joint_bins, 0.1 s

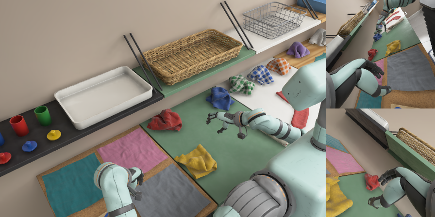R joints 23 25 -30 125 24 -75 56, 488 -75 160, 41 21 -89, 85 26 45, 47, tips 13 9 105, 18 69 105, 3 69 105. L joints 11 54 22 115 125 -116 5, 392 374 215, 0 0 -100, -57 82 0, 32, tips 13 -17 105, 18 -62 105, 3 -62 105. Torso joints 237. Base. Camera -130 598 1028, 64 -42 -65, -58 -81 -4

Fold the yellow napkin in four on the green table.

129 123 130 126 151 109 124 148 128 128 128 128 128 128 128 128 128 128 128 128 128 128 128 128 101 128 128 128 128 128 128 128 128 128 128 128 128 128
